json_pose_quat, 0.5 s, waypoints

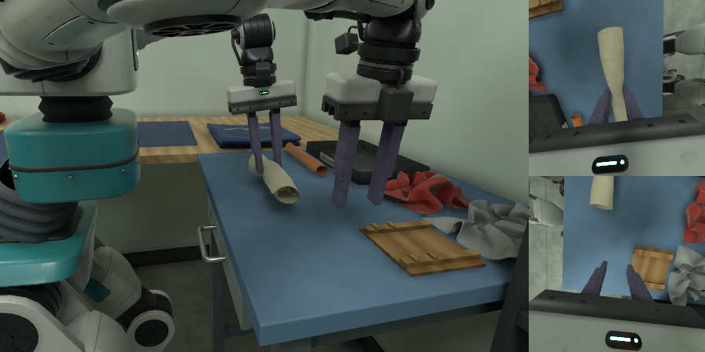R 436 -320 911, 1 14 -99, 100 -5 0, 46. L 393 -56 884, 14 -1 -99, -99 5 -14, 28. Base. Camera 163 -715 1087, 30 90 -31, 95 -31 3
{"right": {"position": [0.436, -0.320, 0.911], "rotation": [0.050, -0.723, -0.687, -0.052], "gripper": 0.046}, "left": {"position": [0.393, -0.056, 0.884], "rotation": [0.047, -0.686, 0.724, -0.049], "gripper": 0.028}, "base": [0.000, 0.000, 0.000]}

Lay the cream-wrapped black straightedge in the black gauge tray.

{"left": {"position": [0.551, 0.047, 0.907], "rotation": [0.066, -0.684, 0.723, -0.069], "gripper": 0.019}}
